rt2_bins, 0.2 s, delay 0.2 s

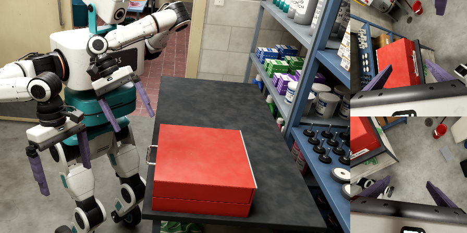R 434 -351 177, 17 3 -98, 21 -98 0, 128. L 382 -89 236, 57 15 -81, -59 -61 -53, 118. Base. Camera 1078 -620 780, -60 62 -51, 68 73 9

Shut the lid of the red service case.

0 128 128 128 128 128 128 0 128 128 128 128 128 128 0 128 128 128
